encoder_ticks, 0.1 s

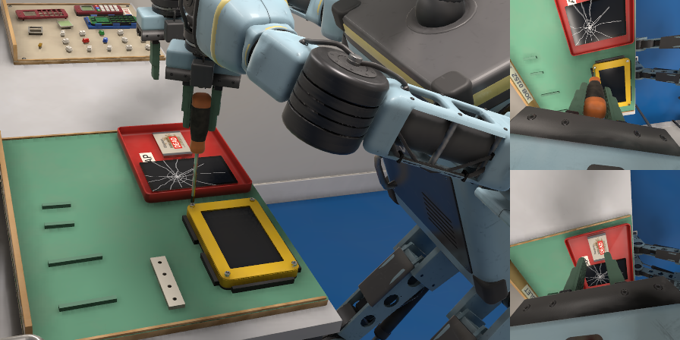R joints 115 74 -73 118 -83 104 -45, 417 -374 162, -2 -1 -100, -100 -1 2, 34. L joints 133 -4 -88 81 105 -93 -28, 436 -106 200, -1 -1 -100, -91 40 1, 29. Torso joints 386. Base. Camera 758 813 708, -36 -78 -52, -93 35 13
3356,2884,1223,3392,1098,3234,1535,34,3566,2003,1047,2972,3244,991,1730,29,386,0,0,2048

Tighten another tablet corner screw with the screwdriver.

3360,2884,1226,3392,1101,3238,1536,34,3597,2004,1020,2976,3274,1018,2069,0,384,0,0,2048
